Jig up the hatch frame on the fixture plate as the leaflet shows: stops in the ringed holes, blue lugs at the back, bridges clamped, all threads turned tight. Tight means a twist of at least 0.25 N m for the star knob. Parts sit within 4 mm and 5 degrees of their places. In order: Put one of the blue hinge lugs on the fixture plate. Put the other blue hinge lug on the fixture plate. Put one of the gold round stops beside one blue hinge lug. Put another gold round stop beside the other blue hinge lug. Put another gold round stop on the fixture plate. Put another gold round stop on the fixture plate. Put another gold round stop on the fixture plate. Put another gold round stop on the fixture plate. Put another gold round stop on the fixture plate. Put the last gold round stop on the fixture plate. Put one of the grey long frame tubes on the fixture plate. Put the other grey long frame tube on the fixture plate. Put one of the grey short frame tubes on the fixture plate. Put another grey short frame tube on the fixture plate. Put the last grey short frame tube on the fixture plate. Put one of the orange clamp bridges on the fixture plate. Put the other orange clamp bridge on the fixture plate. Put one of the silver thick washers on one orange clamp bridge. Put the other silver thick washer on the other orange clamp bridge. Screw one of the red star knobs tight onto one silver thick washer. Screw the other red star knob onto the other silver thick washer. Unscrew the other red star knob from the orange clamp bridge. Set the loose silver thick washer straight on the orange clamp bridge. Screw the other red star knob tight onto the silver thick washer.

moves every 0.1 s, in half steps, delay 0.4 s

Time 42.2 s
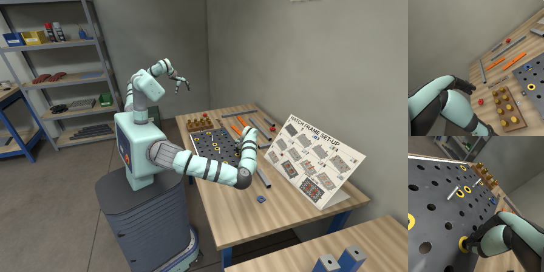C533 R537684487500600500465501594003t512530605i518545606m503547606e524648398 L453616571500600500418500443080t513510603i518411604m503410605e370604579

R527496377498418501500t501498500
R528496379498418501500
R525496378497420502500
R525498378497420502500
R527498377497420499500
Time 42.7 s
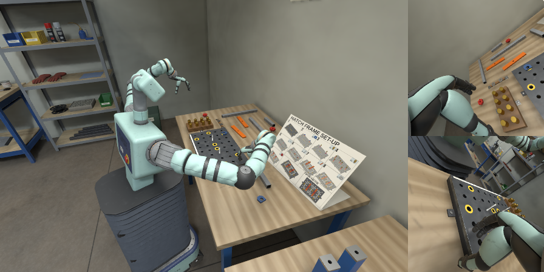C533 R544682457501600501413500549049t513508605i518570606m503570606e524636388 L453616571500600500418500443080t513510603i518411604m503410605e370604579

R526500380497420499500
R521510394496430500500
R516518415496444500500
R511518446497464499500
R503514473497482499500
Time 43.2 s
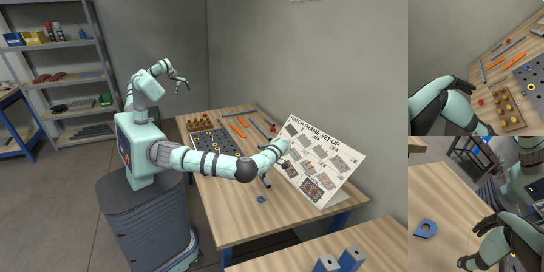C533 R552683424500600502403500476050t513508605i517570606m503571605e523622383 L453616571500600500418500443080t513510603i518411604m503410605e370604579

R499508489497492499500
hold
hold
hold
R497506499
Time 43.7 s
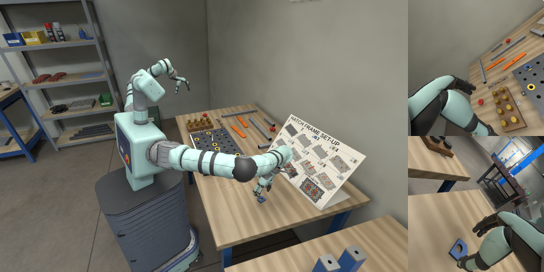C533 R555687411499600500414500449050t513508605i517570606m503571605e522620381 L453616571500600500418500443080t513510603i518411604m503410605e370604579

R496518500500502500500
R496532500
R495538498501502497500t500503500i500499500m500497500
R496532498501502497500t500504500i500497500m500496500
R497522499
R497510499i500499500m500499500
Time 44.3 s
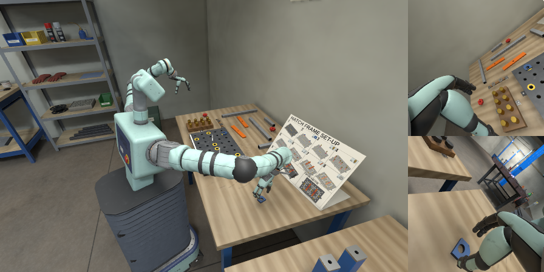C533 R554690411499600500414499449050t513508605i517570606m503571605e522622381 L453616571500600500418500443080t513510603i518411604m503410605e370604579

R497502499t500508499i500495499m500497499
Rt501514498i500491499m500495499
Rt501514498i500491499m500495499
Rt500508499i500493499m500498500
Rm500496500
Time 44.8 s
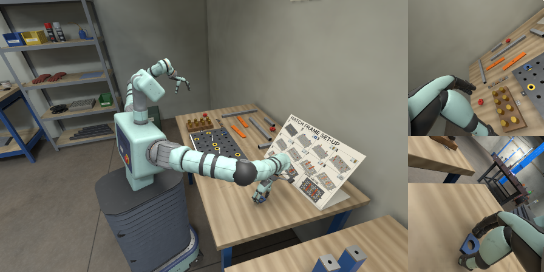C533 R554697411500600500414500450043t513511605i517568606m504567605e523625382 L453616571500600500418500443080t513510603i518411604m503410605e370604579

R502500499t500508498i500491499m500494499
R502498499t500512498i500489499m500493499
R500498500t501513497i500489498m500492499
Rt501514497i500489498
hold
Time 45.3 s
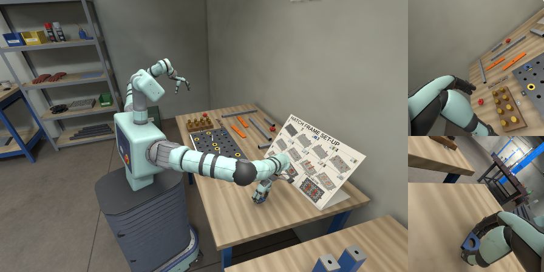C533 R554697411500600500413500450032t513519604i518564605m503564605e523625382 L453616571500600500418500443080t513510603i518411604m503410605e370604579

hold
R499486498
R498470501500502500500
R496452509500506500500
R493442520500514500500
R487454546500532500500
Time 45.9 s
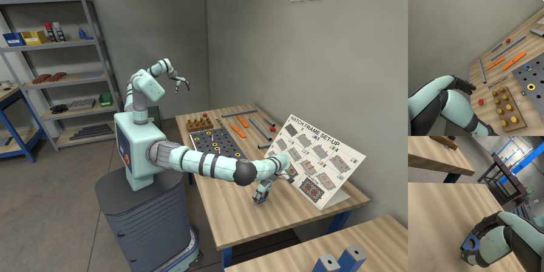C533 R554697411500600500414500450031t513519604i518563605m503562605e522625382 L453616571500600500418500443080t513510603i518411604m503410605e370604579

R481470575500550500500
R477484593500562500500
R475492602501568502500
R474494604503570501500
R474494604502570499500
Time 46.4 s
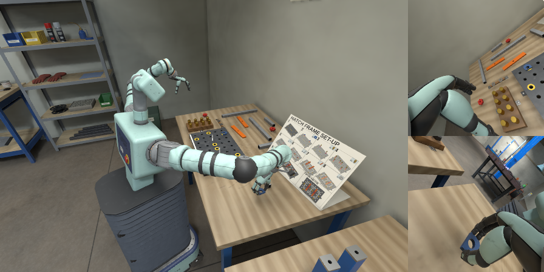C533 R552686419501600500406501467031t513519604i518562605m503562605e523622383 L453616571500600500418500443080t513510603i518411604m503410605e370604579

R474494604503572501500
R474494604503572501500
R473494607502572499500e499552519
R473494607503572498500
R475494606503572498500
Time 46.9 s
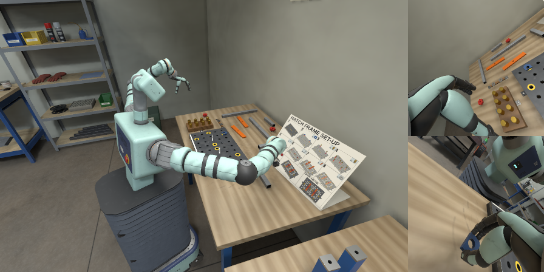C533 R546684447501600498405501530031t513519604i518562605m503562605e524633387 L453616571500600500418500443080t513510603i518411604m503410605e370604579

R476496603504570500500
R476500592504562500500
R480504574504550500500
R487508546504532500500
R493510520502514499500
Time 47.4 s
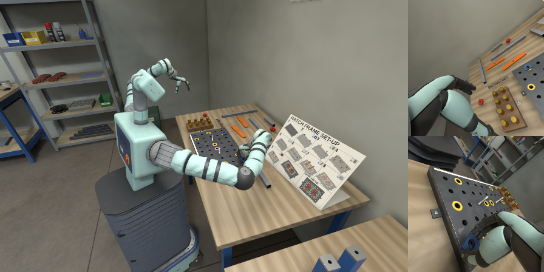C533 R539683476500600498444502583031t513519604i518562605m503562605e525645394 L453616571500600500418500443080t513510603i518411604m503410605e370604579

R497506506
R498500501502502499500
hold
hold
R498504497502496499500
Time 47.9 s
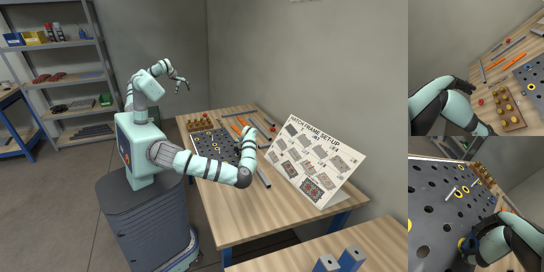C533 R536686490500600499474501596031t513519604i518562605m503562605e524649399 L453616571500600500418500443080t513510603i518411604m503410605e370604579

R498510497502492496500
R499512498502492496500
R499510498502494496500t501512498i499493499m500495499
R499506498t500504500i500498500m500498500
Rt500499500i500501500m500501500
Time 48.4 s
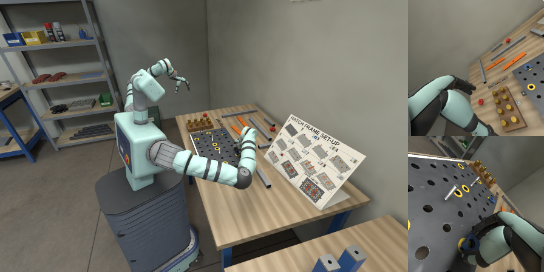C533 R536687490501600500472500596031t513519604i518562605m503562605e524650399 L453616571500600500418500443080t513510603i518411604m503410605e370604579

Rt500499500i500501500m500501500
Rt500498500i500502500m500502500
Rt500498500i500502500m500502500
Rt500493500i500506500m500506500
Rt499491500i500505500m500505500
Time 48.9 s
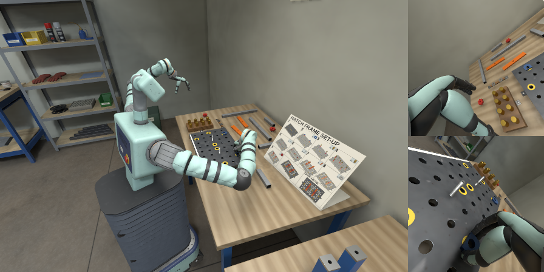C533 R536689491503600502469499595033t513517605i518564605m503563606e524651399 L453616571500600500418500443080t513510603i518411604m503410605e370604579

Rt499491500i500503500
R498496497t499493500i500499500 L499498498t500498501i500502501m500503500
R499486498i500499500 L509512504500506500500t500492501i500508501m500508500
R499470498500498500500t500501500i500499500m500499500 L524530510500514500500t500489501i500511501m500512500
R498452492500492500500t500503500 L542556518500526500500t500487500i500512500m500512500
R497438483500482500500 L559578527500536500500t500488500i500511500m500512500
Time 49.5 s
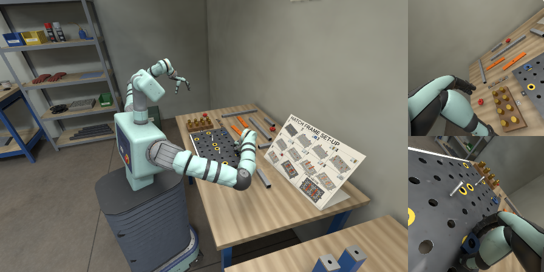C533 R536689490503600502469499595047t513509604i518569605m503569606e524651399 L453616571500600500418500443080t513510603i518411604m503411605e370604579

R495438459498460501500 L567592533501542497500t500488500i500511500m500512500
R492444438498436501500 L572598533501544497500t500493500i500511500m500512500
R491450420499418503500t500501500 L572598533502546499500t500494500i500504500m500505500
R492454408499406503500 L572600533502546499500t500496500i500504500m500504500
R491454406498402501500 L573600532501544497500t500496500
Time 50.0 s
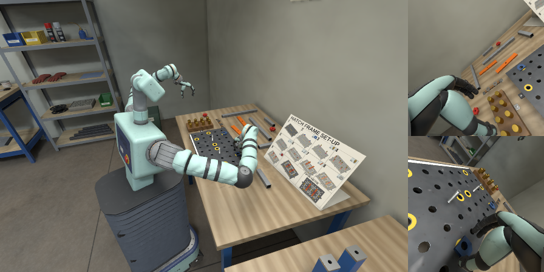C533 R536678487503600502459500591046t512509604i518569605m503568606e525643397 L464631576499600500407499463055t513495604i518427605m503427605e377618583

R489454407498402501500 L572598533501544497500i500504500e581584482
R490454405497402502500 L562592529502538499500t501486498i500511498m500506499
R490454405496402500500 L551582522502532499500t500497500i500502500m500501500
R488454406496402500500 L532556512502520496500t500501500i500498500m500499500
R488456406496402500500 L514530504502510496500
